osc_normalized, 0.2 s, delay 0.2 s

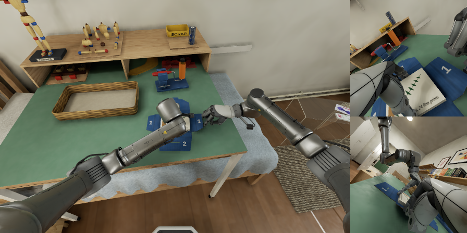R 613 -146 34, 0 61 -79, 0 79 61, 0, tips 22 47 87, 20 45 132, 6 48 80, -11 44 71. L 648 -8 17, 3 -7 -100, -100 0 -3, 101, tips 9 10 133, 25 -107 135, 6 -108 135, -12 -108 132. Base. Head 0 49. Camera 132 -2 641, 66 0 -75, 0 -100 0

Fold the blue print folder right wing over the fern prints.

[0.000, 0.001, 0.004, 0.000, 0.000, 0.000, 1.00, 0.000, 0.000, 0.000, -0.003, 0.008, 0.004, 0.000, 0.000, 0.000, 0.000, 0.000, 0.000, 0.000, 0.000, 0.000, 0.000, 0.000, 0.000, -0.65, 0.000, 0.000, 0.000, 0.000, 0.000, 0.000, 0.000, 0.000, 0.000, 0.002, 0.009, 0.000, 0.000, 0.000, 0.000, 0.000, 0.000]
